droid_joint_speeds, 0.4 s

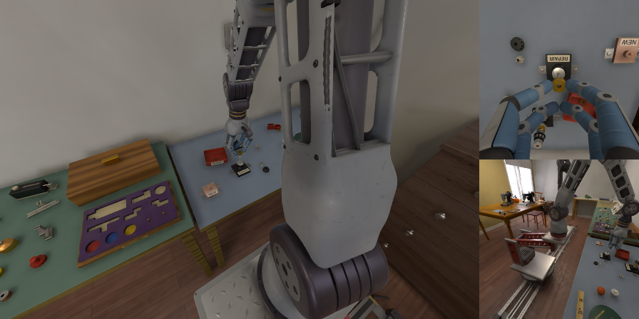R joints 13 21 122 0 37 -103, 744 -102 109, 0 0 -100, 0 100 0, 17, tips 18 -16 146, 18 17 146, -18 8 144, -18 -8 144. Torso joints 335. Base. Head -31 45. Camera 306 149 549, 61 -36 -71, -51 -86 0

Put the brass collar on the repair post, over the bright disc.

[0.00, 0.03, 0.02, 0.00, -0.05, 0.01, 0.98, 0.000, 0.000, 0.000, 0.000, 0.000, 0.000, 0.000, 0.000, 0.000, 0.000, 0.000, 0.000, 0.000, 0.000, 0.000, 0.000, 0.00, 0.00]
